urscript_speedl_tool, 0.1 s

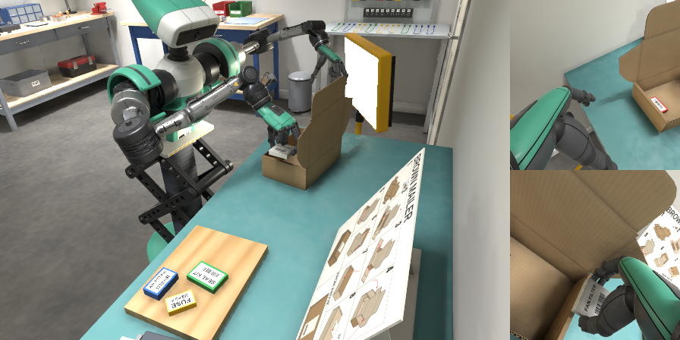R 61 490 909, 2 100 -1, 83 -2 -55, 55, tips 15 9 124, 23 80 125, 6 79 125, -10 42 56, -22 42 51. L 240 429 1280, -25 91 -35, -81 1 59, 96, tips 15 12 123, 24 -106 124, 6 -106 125, -10 -40 66, -21 -39 60. Base. Camera 616, -3 53 85, 100 5 0

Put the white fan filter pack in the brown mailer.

speedl(in_tool([0.239, 0.007, 0.024, 0.00, 0.00, 0.05]), a=5) # right
rq_move(148) # right
set_thumb([0.000, 0.000, 0.000]) # right
set_index([0.000, 0.000, 0.000]) # right
set_middle([0.000, 0.000, 0.000]) # right
set_ring([0.000, 0.000, 0.000]) # right
set_little([0.000, 0.000, 0.000]) # right
speedl(in_tool([0.000, 0.000, 0.000, 0.00, 0.00, 0.00]), a=5) # left
rq_move(0) # left
set_thumb([0.000, 0.000, 0.000]) # left
set_index([0.000, 0.000, 0.000]) # left
set_middle([0.000, 0.000, 0.000]) # left
set_ring([0.000, 0.000, 0.000]) # left
set_little([0.000, 0.000, 0.000]) # left
set_base([0.000, 0.000, 0.00])
